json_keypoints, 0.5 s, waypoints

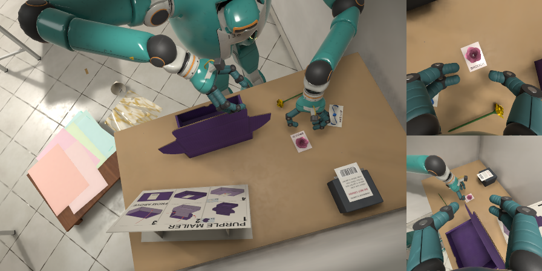R 411 -188 385, 56 51 -65, 72 -69 8, 55, tips 0 -37 145, 12 35 146, -12 35 146. L 517 0 85, 29 -23 -93, -60 -80 1, 47, tips 0 33 130, 12 -32 130, -12 -32 130. Base. Camera 699 -342 1022, -36 2 -93, 51 84 -18
{"right": {"points": [343.2, -249.7, 462.9, 383.4, -162.0, 382.2, 437.7, -213.9, 388.0], "thumb": [0.0, -37.1, 145.2], "index": [11.5, 35.4, 146.4], "middle": [-11.5, 35.4, 146.4]}, "left": {"points": [481.5, 27.4, 196.1, 496.4, -26.7, 84.8, 536.9, 26.8, 84.4], "thumb": [0.0, 32.6, 129.6], "index": [11.5, -31.6, 130.3], "middle": [-11.5, -31.6, 130.3]}, "base": [0.0, 0.0, 0.000]}

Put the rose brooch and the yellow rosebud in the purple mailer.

{"right": {"points": [343.3, -249.7, 463.0, 383.2, -161.8, 382.2, 438.0, -214.2, 388.1], "thumb": [0.0, -37.6, 145.3], "index": [11.5, 35.7, 146.4], "middle": [-11.5, 35.6, 146.4]}, "left": {"points": [536.4, -19.5, 153.7, 524.2, -52.5, 34.2, 564.6, 0.8, 34.0], "thumb": [0.0, 32.6, 129.5], "index": [11.5, -31.6, 130.8], "middle": [-11.5, -31.6, 130.8]}}
